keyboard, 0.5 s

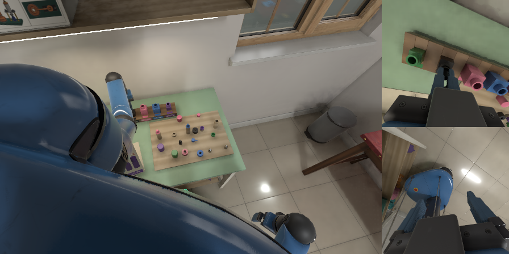R 304 760 -13, 0 100 0, 82 0 -57, 94. L -372 785 598, 0 100 -1, 93 0 37, 11. Base. Head 30 59. Camera 891, 0 86 51, 100 0 0

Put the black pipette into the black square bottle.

L> f6 z11
